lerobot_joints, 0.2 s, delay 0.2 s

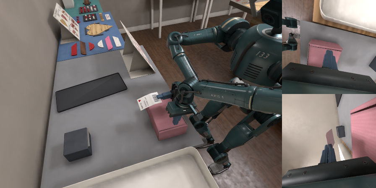R joints 88 15 -118 110 -9 -97 26, 539 -22 163, 100 1 0, 0 -1 -100, 0. L joints 117 27 -123 94 107 -66 -30, 512 124 141, 14 -1 -99, 99 2 14, 0. Torso joints 365. Base. Camera 742 499 756, -15 -69 -71, -96 26 -5
{"right_j1.pos": 87.9, "right_j2.pos": 14.8, "right_j3.pos": -118.5, "right_j4.pos": 110.3, "right_j5.pos": -9.3, "right_j6.pos": -97.4, "right_j7.pos": 26.1, "right_grip.pos": 0, "left_j1.pos": 117.0, "left_j2.pos": 26.5, "left_j3.pos": -122.7, "left_j4.pos": 93.7, "left_j5.pos": 107.3, "left_j6.pos": -65.6, "left_j7.pos": -30.3, "left_grip.pos": 0, "t1.pos": 365.4, "forward.pos": 0.0, "left.pos": 0.0, "turn_left.pos": 0.0}

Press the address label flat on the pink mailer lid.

{"right_j1.pos": 78.7, "right_j2.pos": 13.4, "right_j3.pos": -120.0, "right_j4.pos": 115.9, "right_j5.pos": -17.7, "right_j6.pos": -108.7, "right_j7.pos": 24.0, "right_grip.pos": 0, "left_j1.pos": 117.2, "left_j2.pos": 26.6, "left_j3.pos": -122.6, "left_j4.pos": 93.8, "left_j5.pos": 107.4, "left_j6.pos": -65.7, "left_j7.pos": -30.4, "left_grip.pos": 0, "t1.pos": 364.7, "forward.pos": 0.2, "left.pos": 0.1, "turn_left.pos": 0.0}
